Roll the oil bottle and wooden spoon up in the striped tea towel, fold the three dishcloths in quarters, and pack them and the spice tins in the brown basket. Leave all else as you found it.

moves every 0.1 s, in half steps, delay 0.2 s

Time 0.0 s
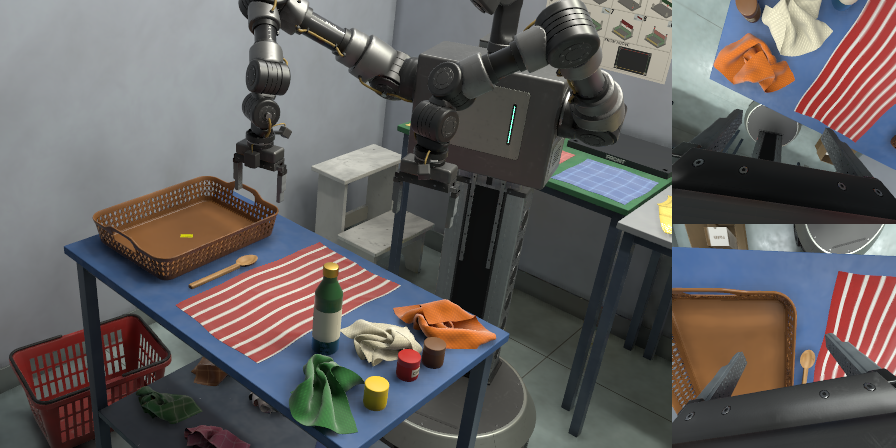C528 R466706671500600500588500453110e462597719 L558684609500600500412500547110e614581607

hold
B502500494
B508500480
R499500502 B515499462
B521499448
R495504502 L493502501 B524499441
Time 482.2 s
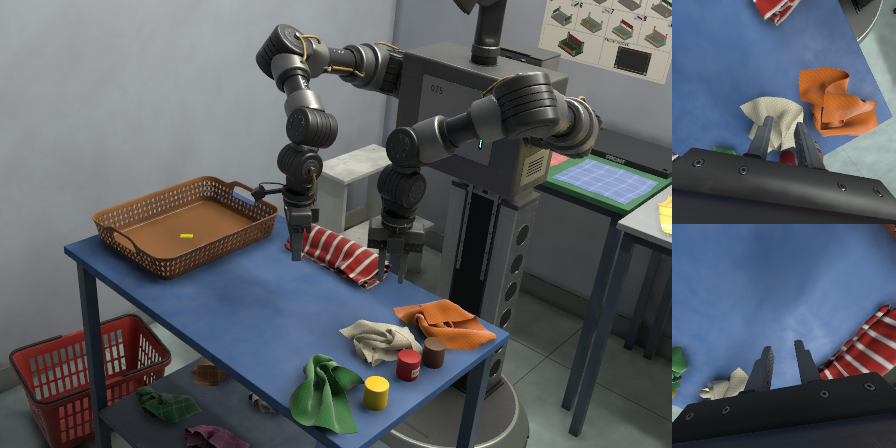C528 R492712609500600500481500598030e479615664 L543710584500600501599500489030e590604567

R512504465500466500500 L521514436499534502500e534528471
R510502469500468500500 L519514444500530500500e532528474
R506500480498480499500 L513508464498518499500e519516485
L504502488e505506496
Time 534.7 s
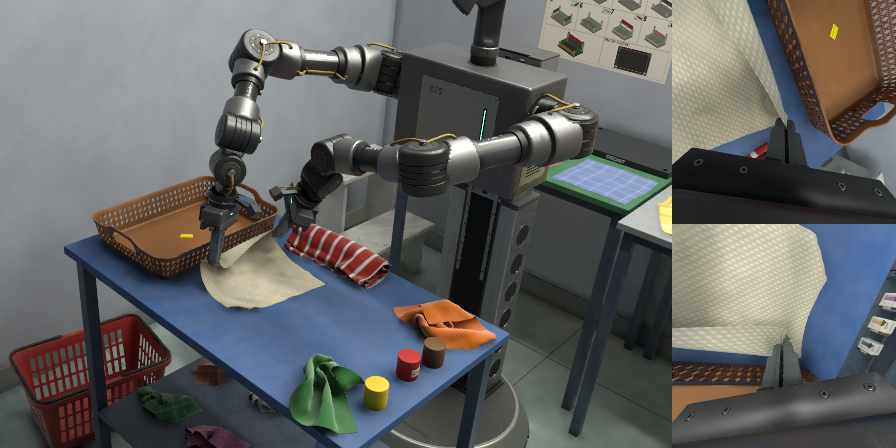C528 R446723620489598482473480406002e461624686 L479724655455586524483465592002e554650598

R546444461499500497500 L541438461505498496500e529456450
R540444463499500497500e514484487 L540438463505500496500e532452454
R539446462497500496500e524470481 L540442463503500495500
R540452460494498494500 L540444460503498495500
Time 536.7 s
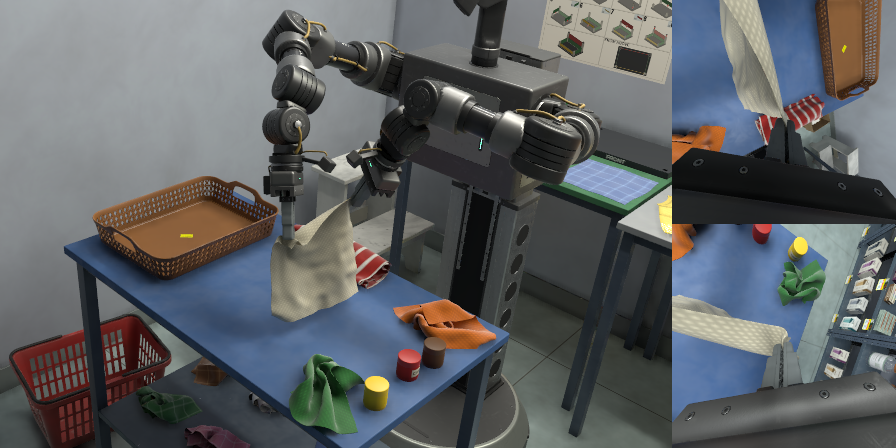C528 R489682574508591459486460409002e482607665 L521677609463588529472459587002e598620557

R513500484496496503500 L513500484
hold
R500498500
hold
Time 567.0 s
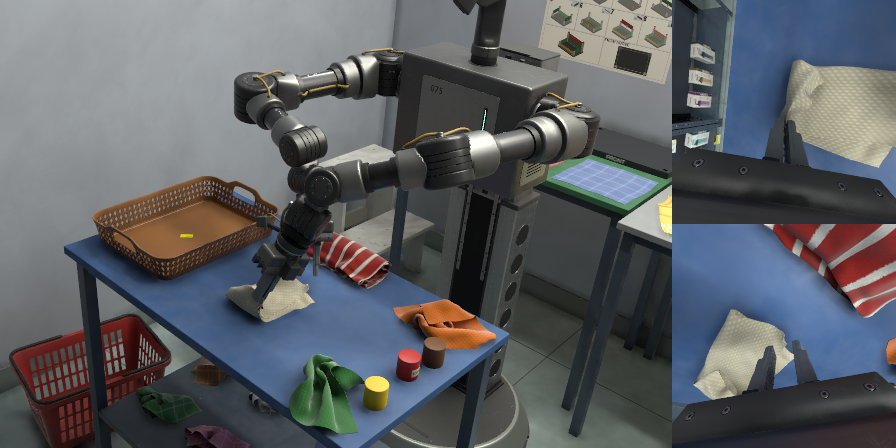C528 R499729617504597476600497507024e462648681 L473726586456590496569537562004e561641585

R499522497e504518497
R499520497e503516499
R501514498e499506502
Re499504502
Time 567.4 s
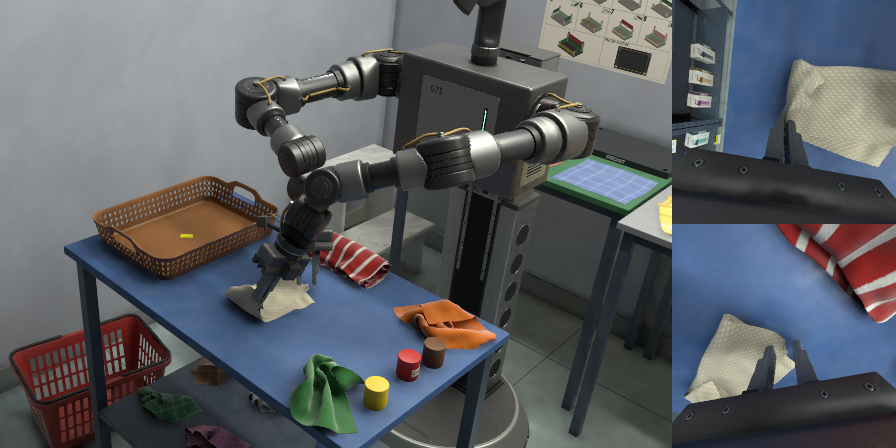C528 R499735616504597476600497507024e462651681 L473726586456590496569537562004e562641585

hold
hold
R500500500500500500495
hold
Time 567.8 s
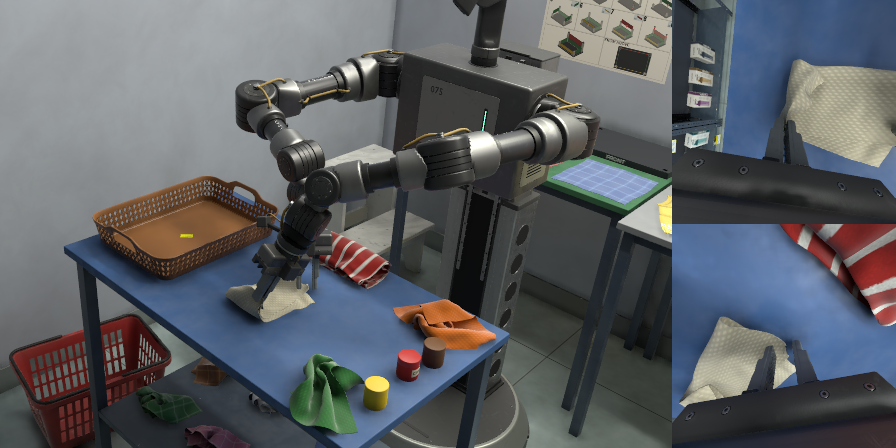C528 R499736616505597476600497507024e462652681 L473726586456590496569537562004e562641585

hold
R500498500500500500495
hold
R500500500500502500495
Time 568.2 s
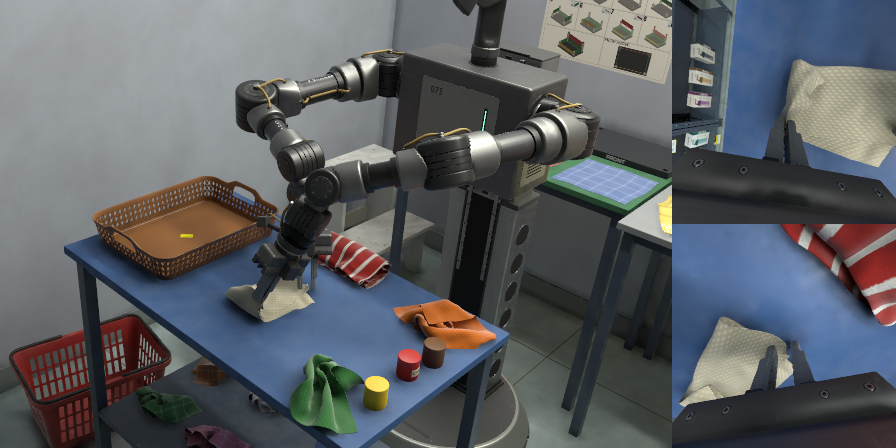C528 R499737616505597476600497507019e463652681 L473726586456590496569537562004e562641585

hold
R500500500500500500497
hold
R500498500500500500497
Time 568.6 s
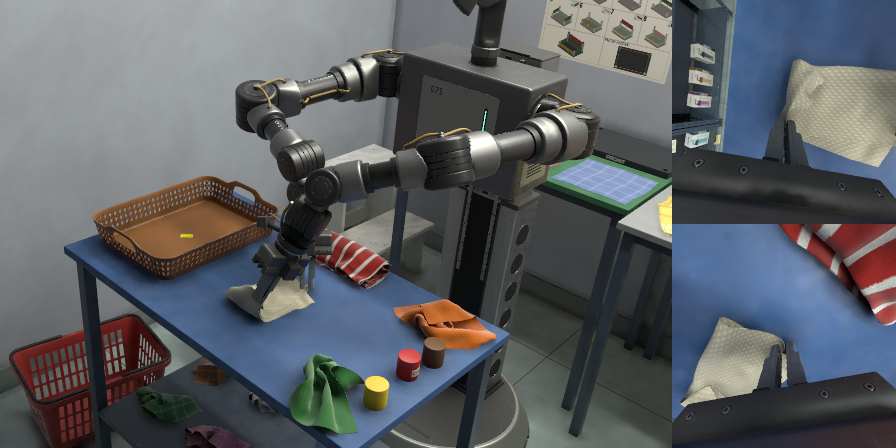C528 R499737616505597476600497506008e463652681 L473726586456590496569537562004e562641585

hold
hold
R500500500500500500505
hold
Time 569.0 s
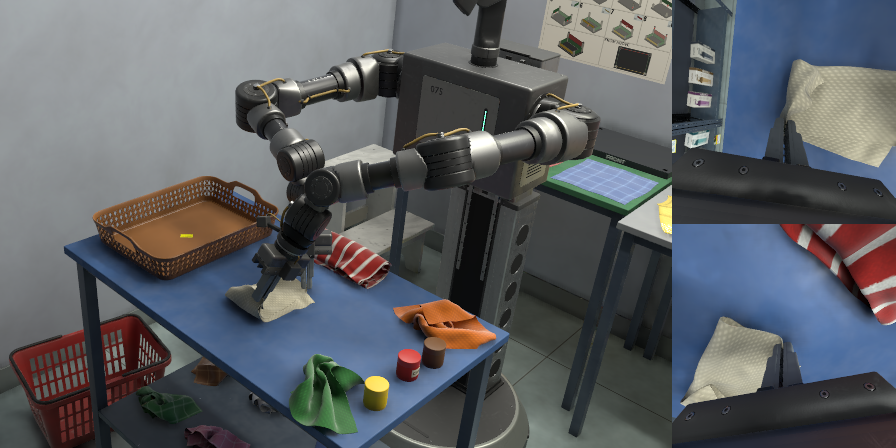C528 R499736616505597476600497506002e462652681 L473726586456590496569537562004e562641585

hold
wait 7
R504492497
R508486493498498499500
R509488487495498497500
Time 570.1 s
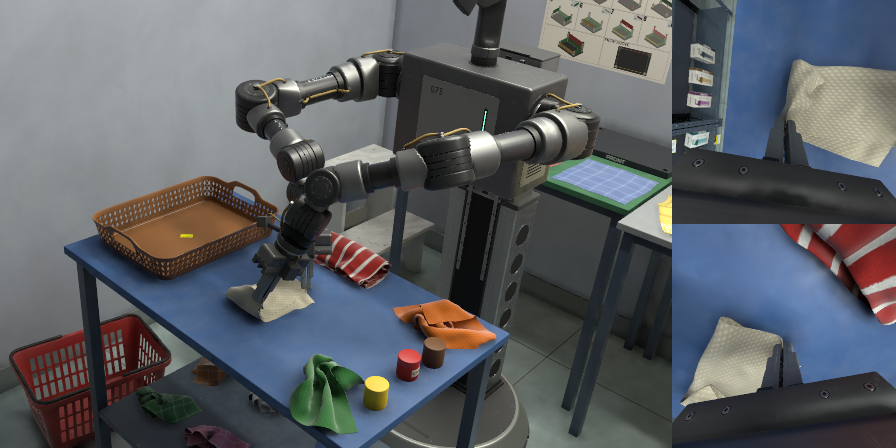C528 R499736616505597476600497506002e462652681 L473726586456590496569537562004e562641585

R509496482492500498500
R509500480489500499500
R507500479489500499500
R509500480488500496500
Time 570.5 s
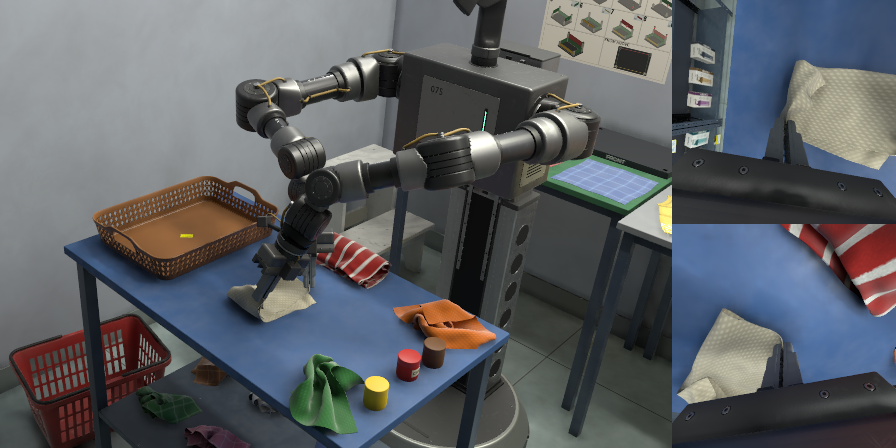C528 R500734614506596473600496507002e463652680 L473726586456590496569537562004e562641585

R509500480490500497500
R506502480494500499500
R502506483
hold
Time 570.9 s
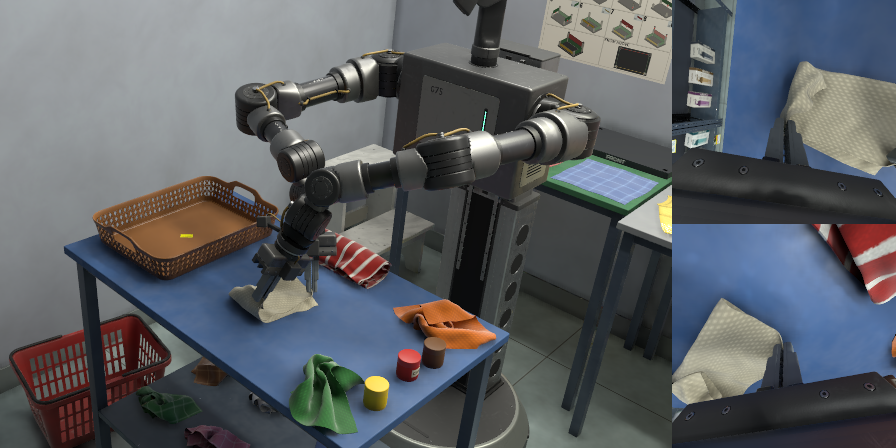C528 R502735609508594466600495508002e463654681 L473726586456590496569537562004e562641585

R501502498
hold
hold
R496490498
R493480496
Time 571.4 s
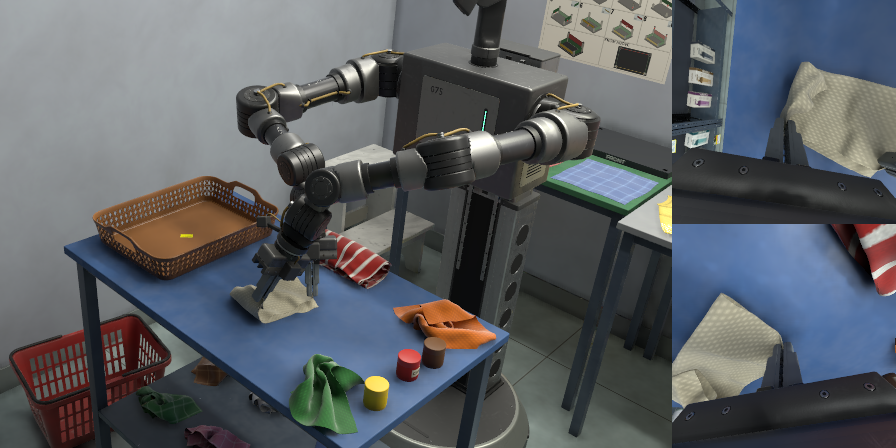C528 R502735607508593465600495508002e463655680 L473726586456590496569537562004e562641585

R491474495e496474500
R492476494
R498488492
R504500488
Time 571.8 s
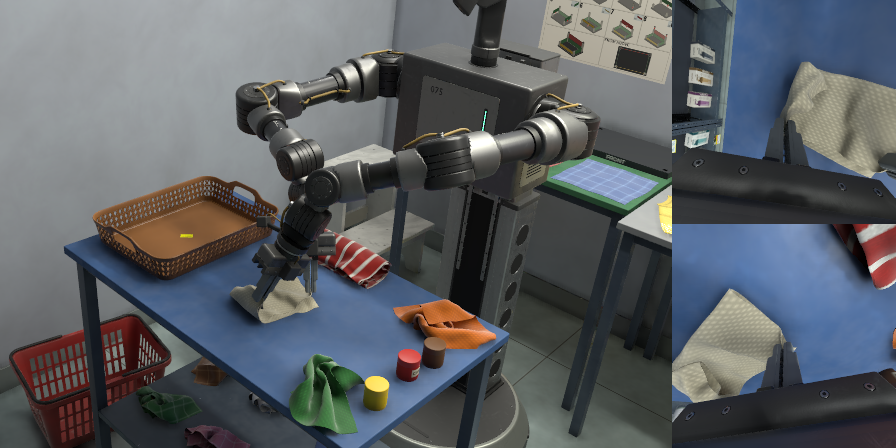C528 R501732606508593465600495508002e463652680 L473726586456590496569537562004e562641585

R505508487
R504508488
R506510492
R507514495
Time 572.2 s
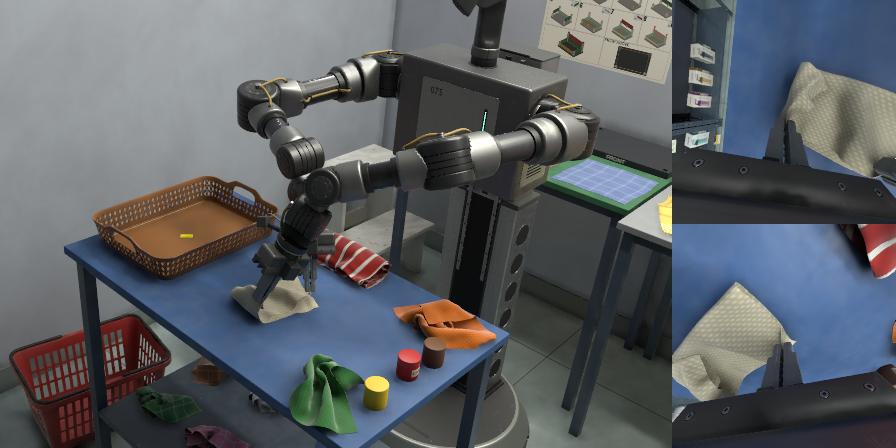C528 R501731604508593465600495508002e464651678 L473726586456590496569537562004e562641585

R508516498
R508514498
R505510498
hold
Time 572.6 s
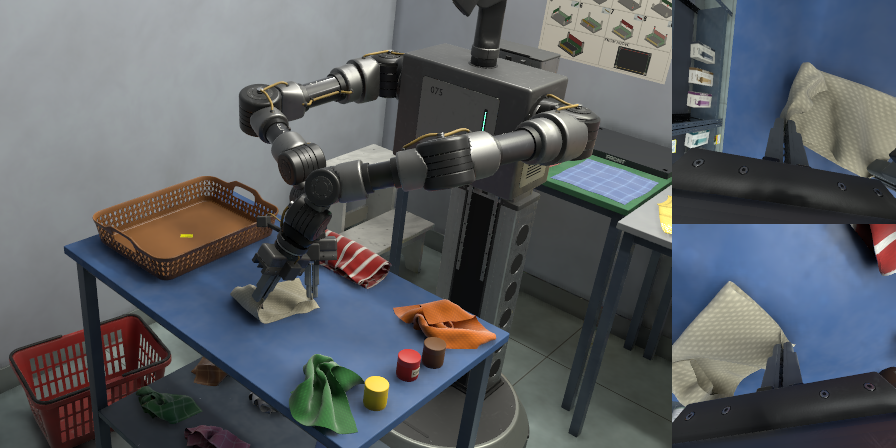C528 R502734603507593465600495508002e465654677 L473726586456590496569537562004e562641585

hold
hold
R502498501500500500510
hold
R500498500
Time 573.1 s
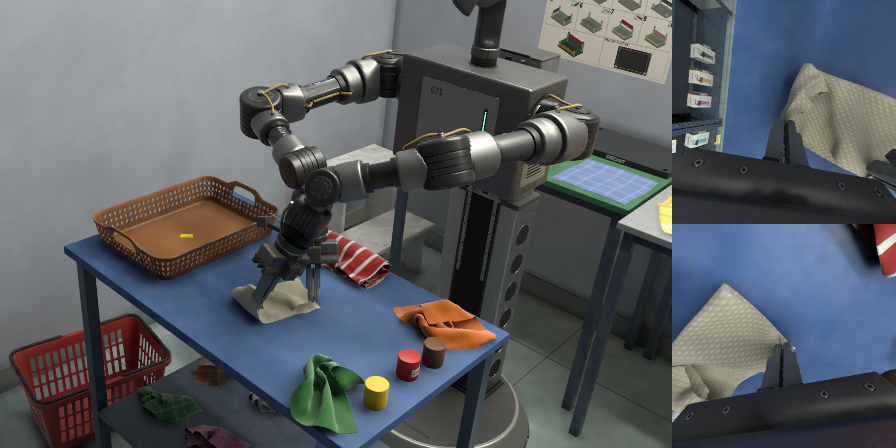C528 R503735602508593465600495508002e466655676 L473726586456590496569537562004e562641585

R502498501
R506500501
R513500500
R517500502
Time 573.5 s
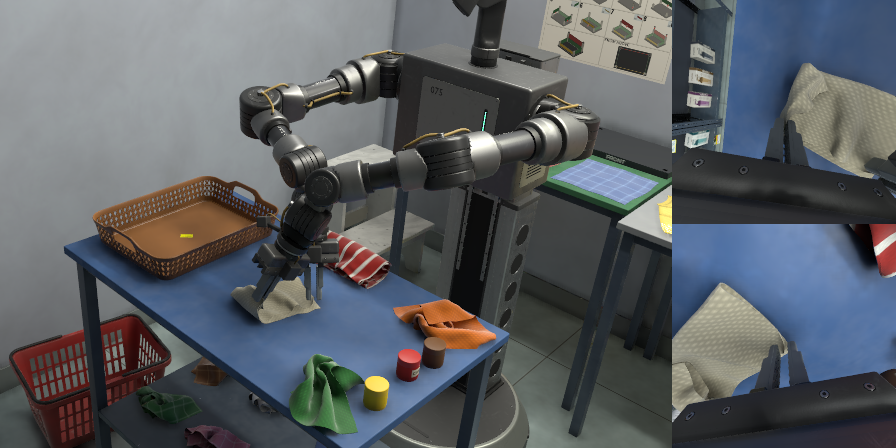C528 R503735602508593465600495508012e466654676 L473726586456590496569537562004e562641585

R517500502
R518500501
R518498501
R512488502
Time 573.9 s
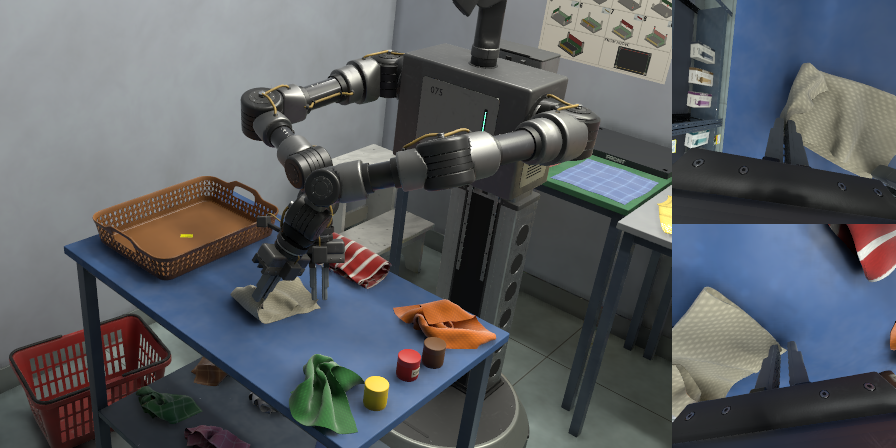C528 R507735603507593465600495507012e466655675 L473726586456590496569537562004e562641585

R507478504
R504472505
R501474507
R491472516
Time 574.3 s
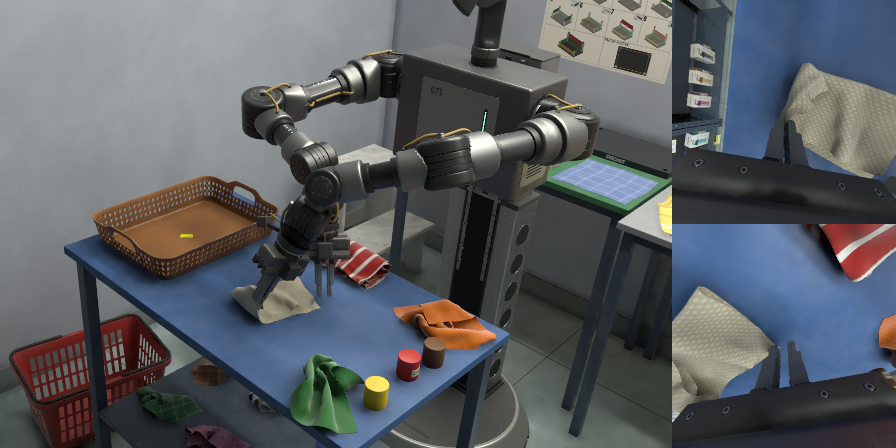C528 R509732603507593465600495508012e467654674 L473726586456590496569537562004e562641585

R481472524
R475474530
R472474531e478476533
R472474531e477470535
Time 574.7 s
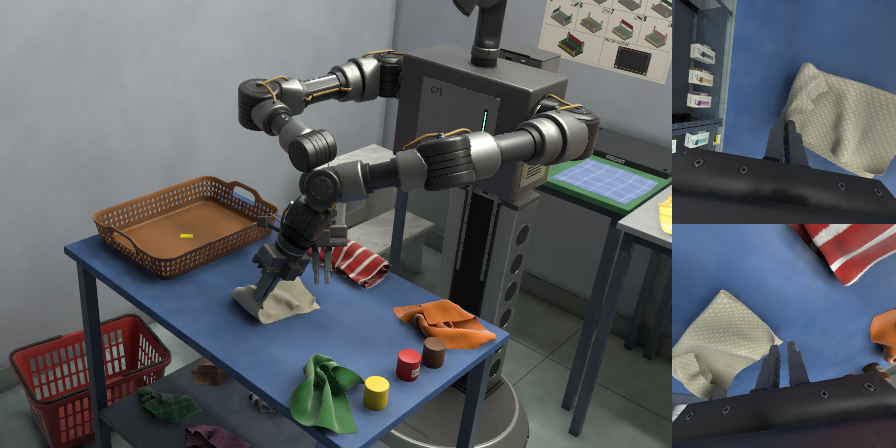C528 R506726607507593465600495508012e464650677 L473726586456590496569537562004e562641584

R476476528e480478533
R486484517
R494492506
hold
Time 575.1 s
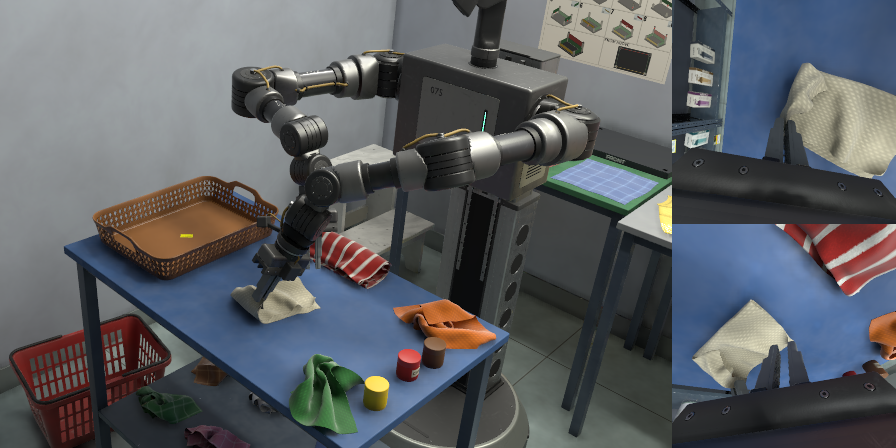C528 R501721613507593465600495507012e460645684 L473726586456590496569537562004e562641585

hold
R483496514492474507510
R467494528483448514500
R458492536479438518500
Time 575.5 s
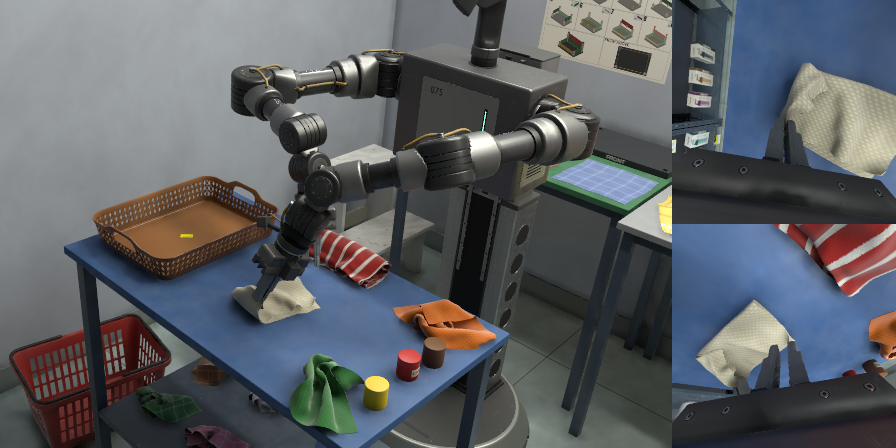C528 R501720614508593465599495510012e459644685 L473726586456590496569537562004e562641585

R460492536479438518500 L500498504
R461492534476438519500 L507492504503502499500
R461492531475440521500 L515484506505504498500
R461490534473440524500e485504587 L518480509508506498500
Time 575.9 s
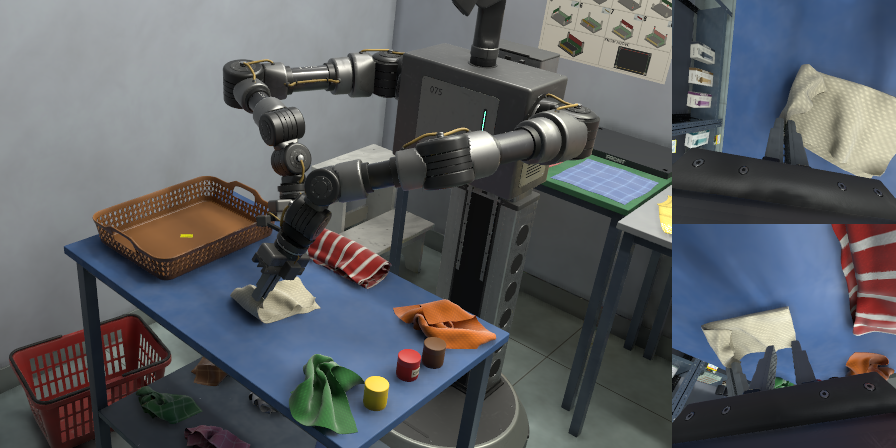C528 R492719621514588456584513552022e453646702 L473726587456590496569537562004e562641584

R462492532473440524500e489502585 L517480511508506498500
R461498522473442524500e493506571 L517482511508506498500
R460504510471442525500e497510555 L517484511508506498500
R461504504471442525500 L518488509506508497500
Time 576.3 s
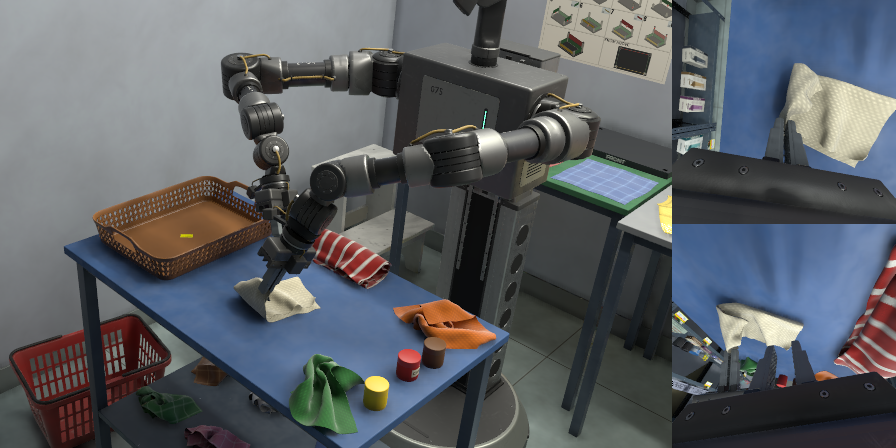C528 R483717628521582447551537578022e449647720 L477722589457590503572532561004e564638581

R460506503468442526500 L520492509506508494500
R460506506465444527500 L522494510506508494500
R460506506464446528500 L523496512506508494500
R463504505464450528500 L522496514506508494500
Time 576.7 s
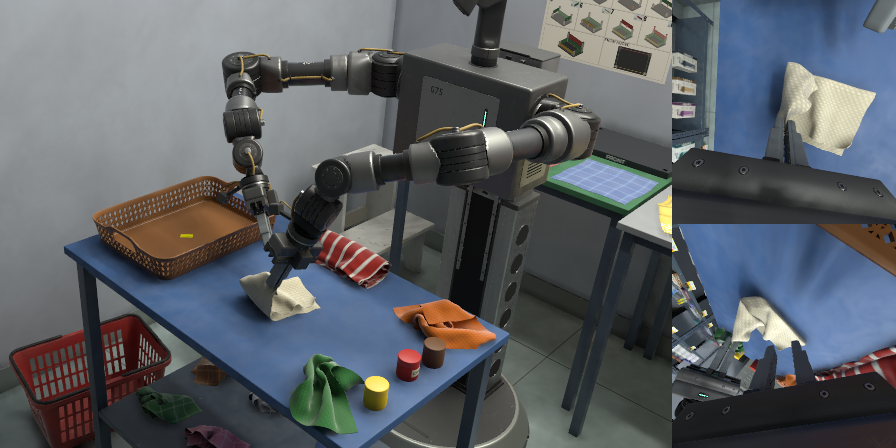C528 R475718629531574440506561579022e449649730 L481720591460591509576527559004e567635578

R466504504465454527500 L521496511506506494500
R478502504477472517500 L513496505505504496500
R490502501492490507500
hold
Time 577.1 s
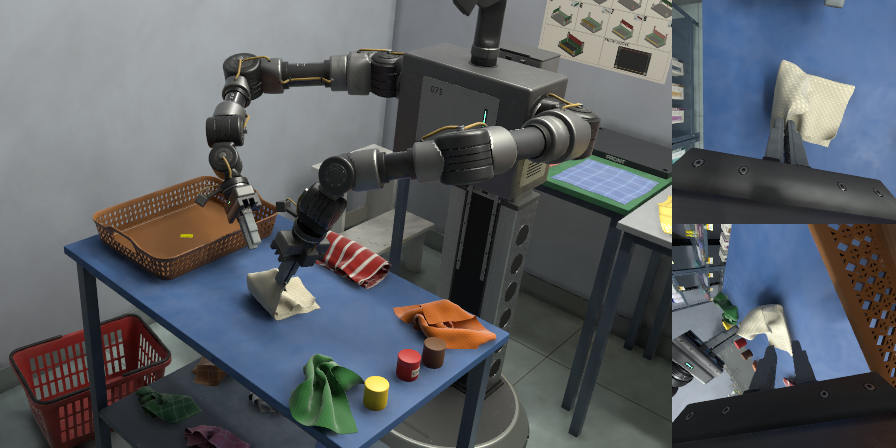C528 R467719630540565435468576557022e449652734 L485719593465592514580522556004e568634577

R503500499
hold
hold
L500500500
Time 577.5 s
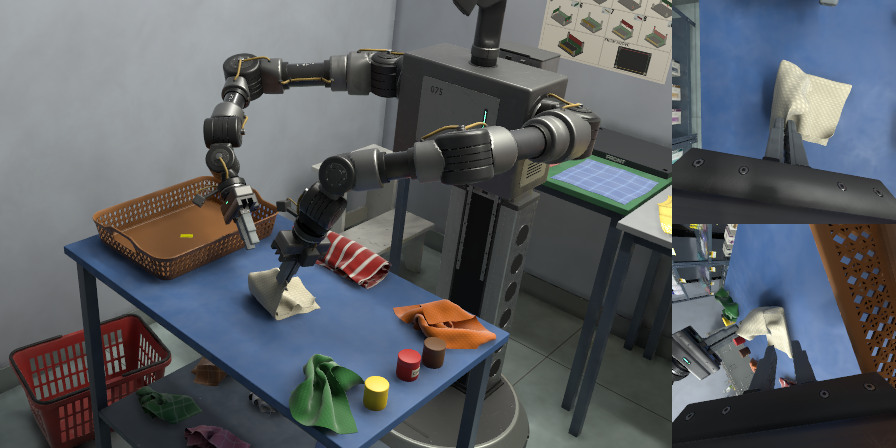C528 R467719630540564435466577555022e449652735 L485719594465593515580521556004e568634577

R503500499
hold
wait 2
R501504494492490507505
R504508488485482515500
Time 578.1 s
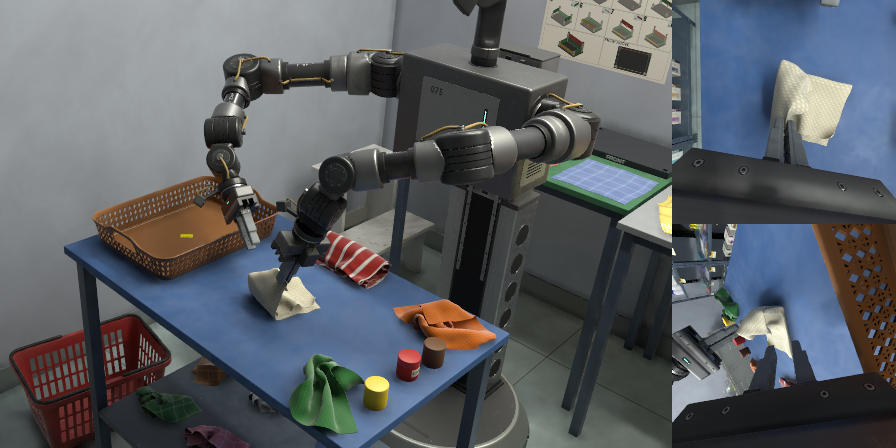C528 R467719630540564435466576555022e449652735 L485719594465593515580521556004e568634577

R505510487482478517500
R503510486482478517500
R505510487482478517500
R505510487482478517500
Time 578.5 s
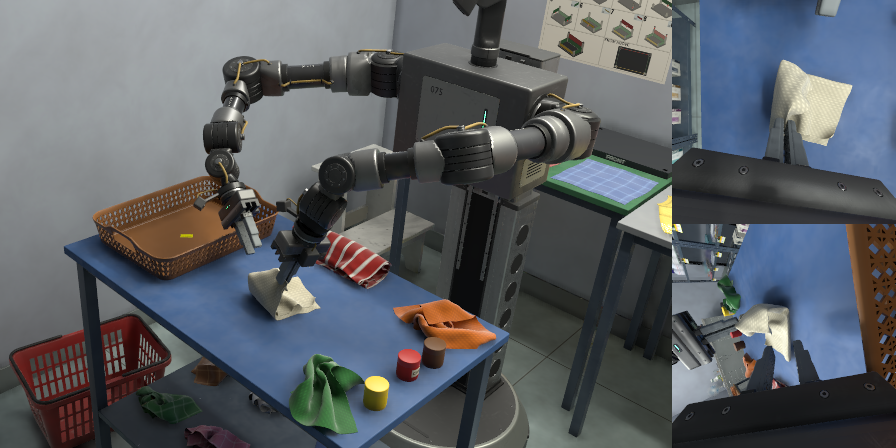C528 R467721628542562434452578541027e449653733 L485719594465593515580521556004e568634577

R505512487482478517500e501504482
R506514485481478515500e500502479
R503514486481478515500e502508483
R505516487480478516500
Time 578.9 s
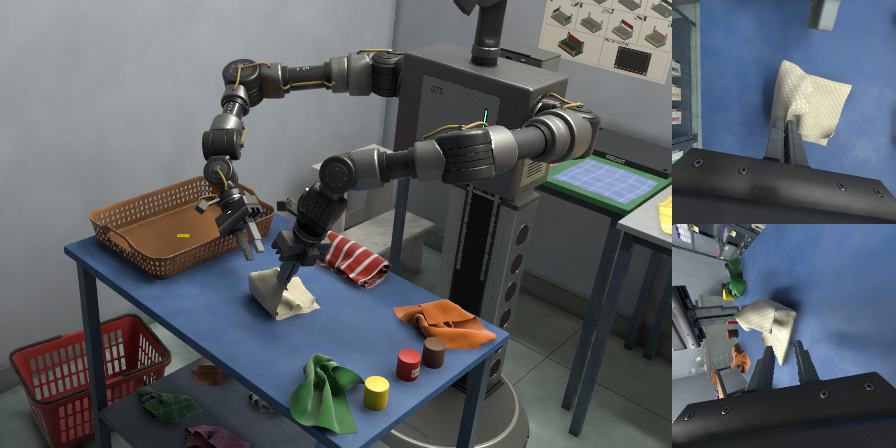C528 R469723625545559433437574522027e450655729 L485718594465592515580521556004e568634577

R505514487481478515500
R504516488481478515500
R503514486479476514500
R505514487480478512500
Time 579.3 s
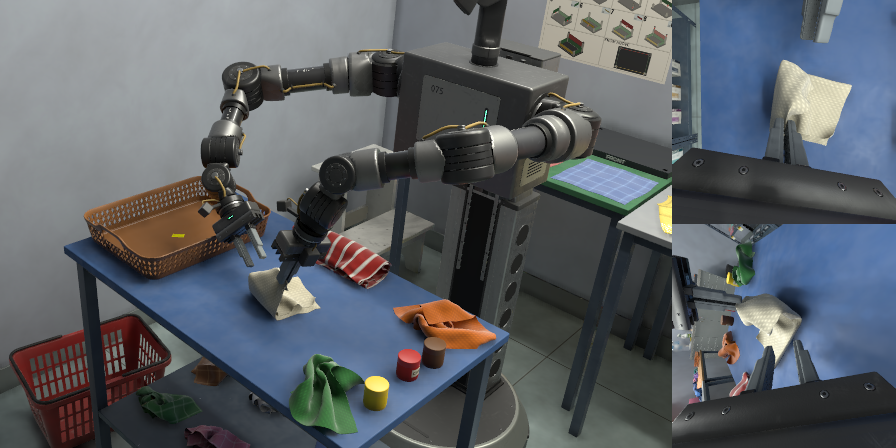C528 R470725622549557433425566502027e450655725 L485719594465592515580521556004e568634577

R509512484486486506500
R514508483
R517502482
R517500482
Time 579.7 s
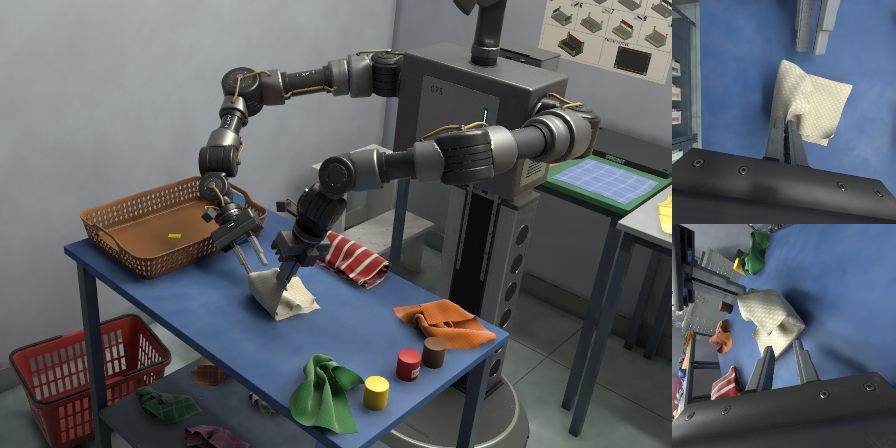C528 R471728619553554434421559485027e450657721 L485719594465593515580521556004e568634577

R517502482
R513504484
R507502490
hold
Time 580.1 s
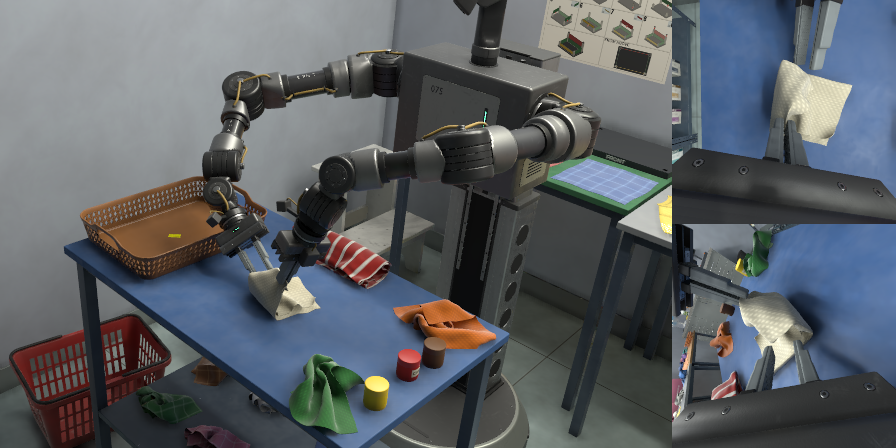C528 R475729615553553434421559484027e451659717 L485719594465593515580521556004e568634577

hold
hold
R500500500
hold
hold
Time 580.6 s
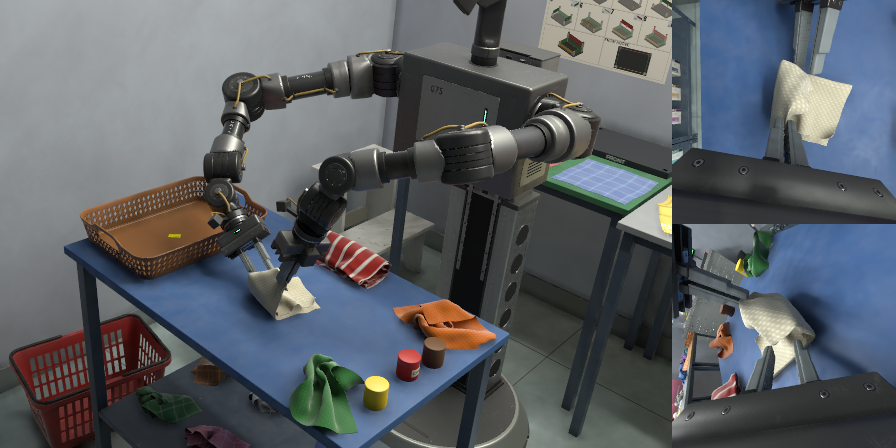C528 R475729614553553434421560484027e451660716 L485719594465593515580521556004e568634577

R500500500
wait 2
R501500498
R505500496
R508500493
R509500491501500498500
R509498491
R508498493
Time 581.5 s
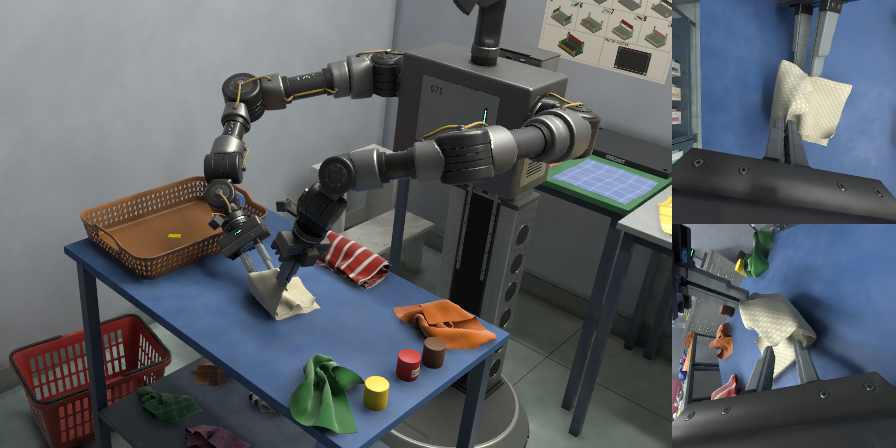C528 R476729613553553434421560484027e451660716 L485719594465593515580521556004e568634577

R508498493
R509500491
R509500491
R509498491
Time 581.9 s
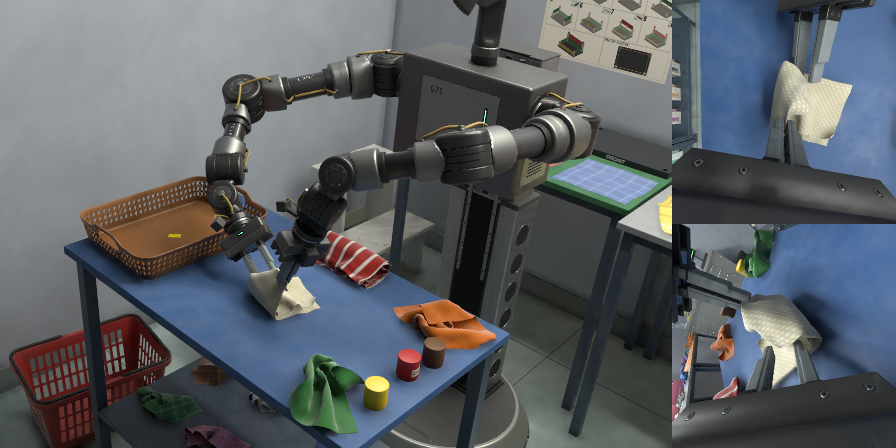C528 R477729611553553434422560485027e452660714 L485719594465593515580521556004e568634577

R508498493
R508498493
R508500493
R508500493
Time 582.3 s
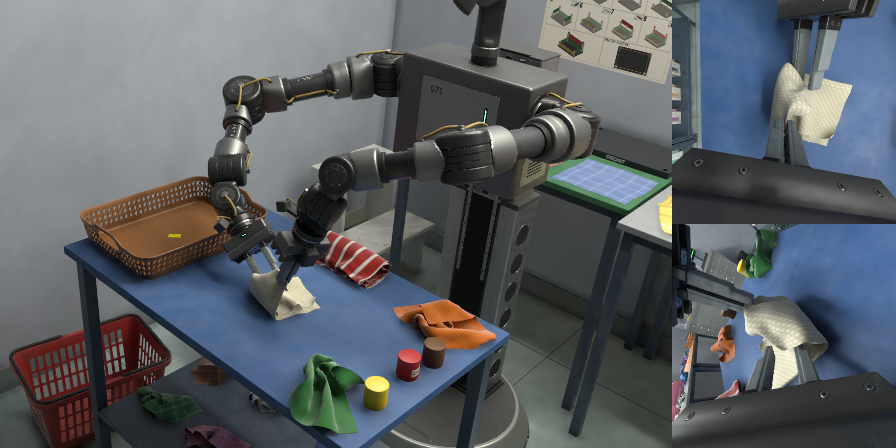C528 R479729609553553434422560485027e452660713 L485719594465593515580521556004e568634577

hold
hold
hold
R510498503506506501500 L505504503499502497500
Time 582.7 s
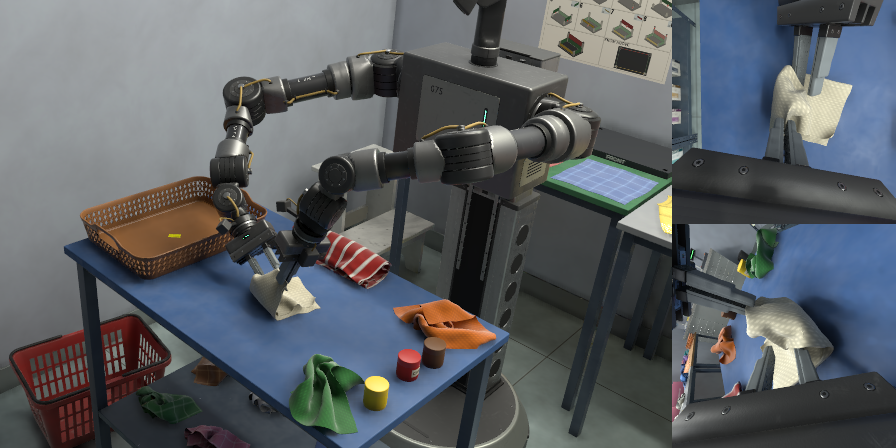C528 R481729608553553434422560485027e452661711 L485719594465593515580521556004e568634577

R517498507513510500500 L511508506501502494500
R519496508515510501500 L511508508502502492500
R518498509515508501500 L511508508501502494500
R519498508515508501500 L511510508501502494500
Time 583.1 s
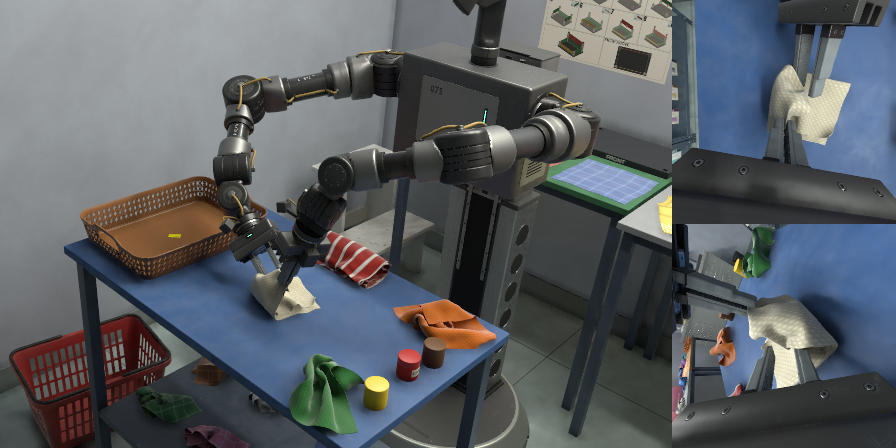C528 R483728609551556435421561491027e452660712 L486720594467593516581519555004e568634577

R519498508515510501500 L512510507502502492500
R516500509514512499500 L511510506502504492500
R513502509514514496500e498488499 L511510506501504494500
R510502510512516495500 L509512505501502494500
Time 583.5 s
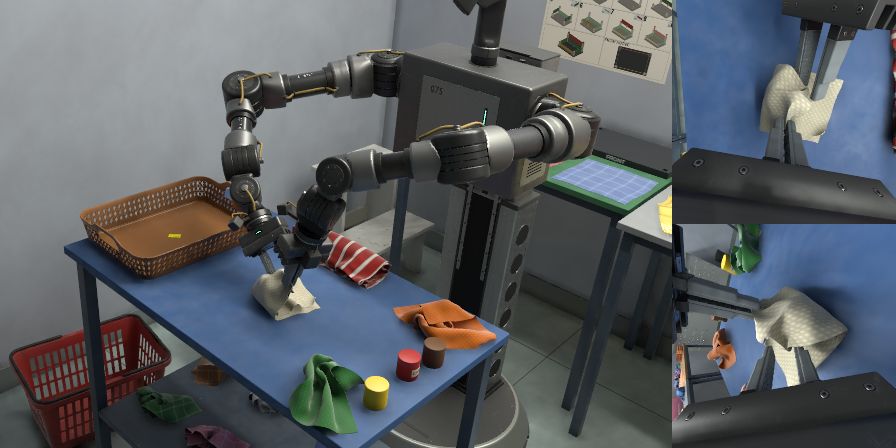C528 R487728611546564438420560503027e451657712 L489721596472595517583514554004e567634578

R511500508512516495500 L509512505501502494500
R511502508512516495500 L509512505499502493500
R510502507512516495500 L509512505499502493500
R509502509512516495500 L507512504501502494500
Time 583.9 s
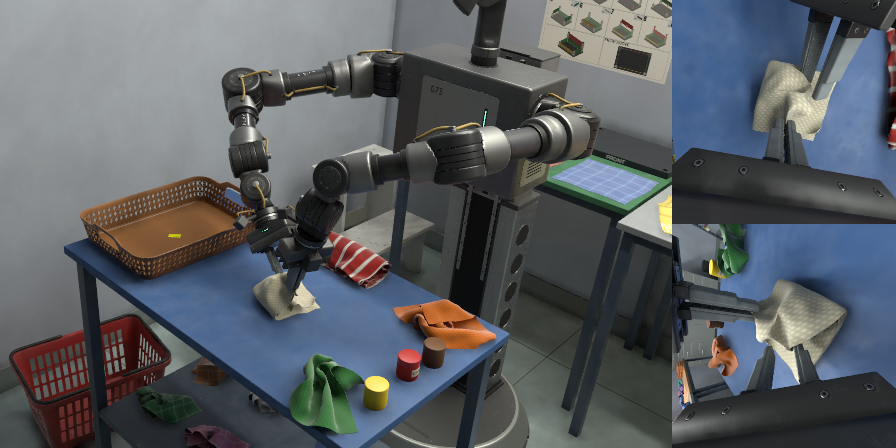C528 R489728613541568439424562518027e451655712 L491724597477596519585510553004e565636580

R510502510512514495500 L507512504501502494500
R513502509506510497500 L507512504499500493500
R517502511 L505512503498500495500
R517502514 L504514502498500495500
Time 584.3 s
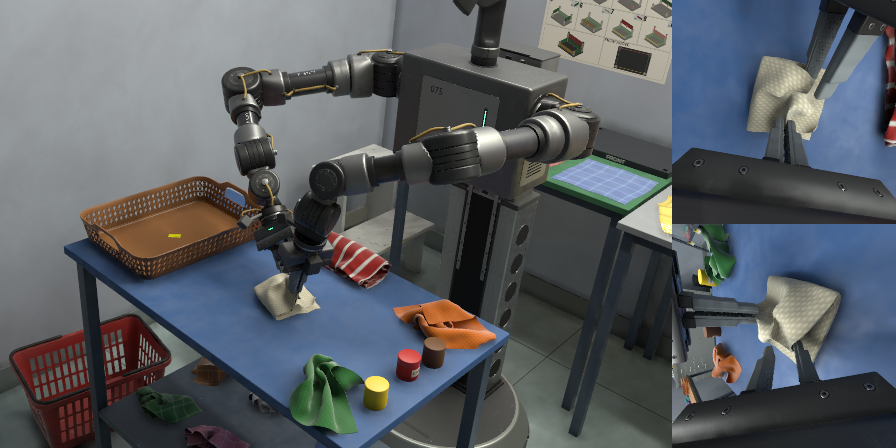C528 R491729614536572441429563532027e451655712 L492727598483597519586505551004e563637582

R517502514 L504514502498500495500
R516502513 L505514503499500493500
R517502514 L504514502498502495500
R517502514 L502510501
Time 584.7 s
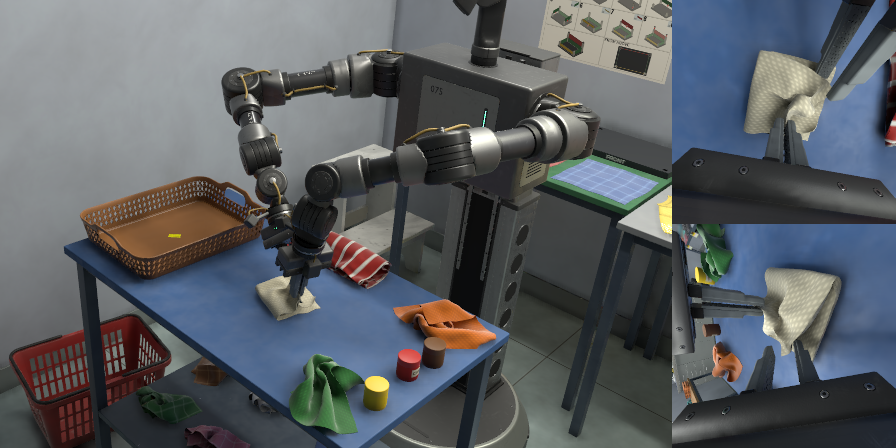C528 R495729617536572441430563534027e451655714 L493730598487597518586502551004e561639585

R519502515 L502504501
R519502515 L501502498
R521502516 L501502498
R520502518 L500504500
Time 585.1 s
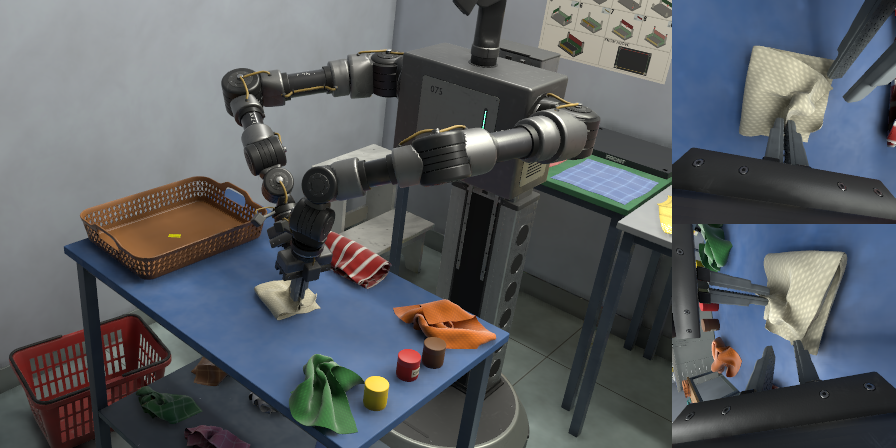C528 R498730620536572441430563534027e451656715 L494732598489598517586500551004e560640587

R520500518
R513500509
hold
L500500500501500498500
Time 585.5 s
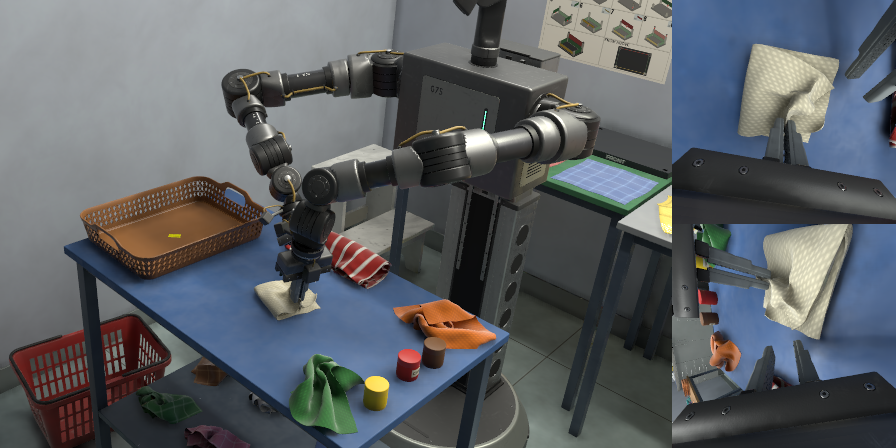C528 R503730624536572441430563534027e451658717 L494733598489598517586501551004e560640587

hold
hold
L502510501
L502518501
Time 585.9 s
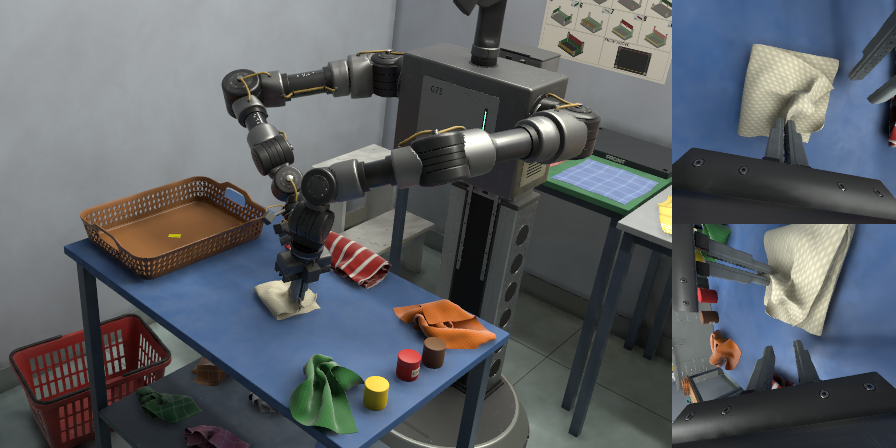C528 R503730624536572441430563534027e451658717 L494733598490598518586500551004e559641588

L501514498
L501506498
L500502500
hold
